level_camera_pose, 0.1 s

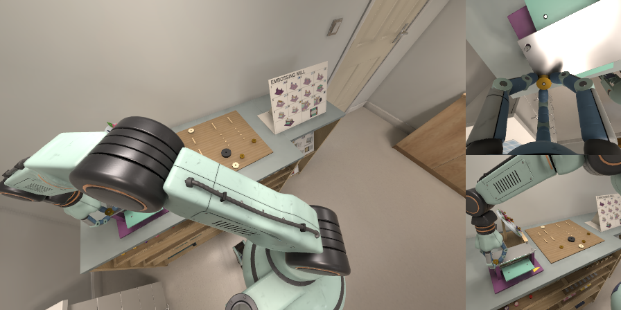R -444 568 148, 0 100 0, 94 0 -35, 24, tips 0 -19 147, 18 10 147, -17 10 146. Base. Camera 691, 0 82 57, 100 0 0
R389642287500600500594500465024t500500500i500500500m500500500 B500500500

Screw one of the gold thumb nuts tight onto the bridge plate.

R389642287500600500594500465020t500498499i498498500m504498500
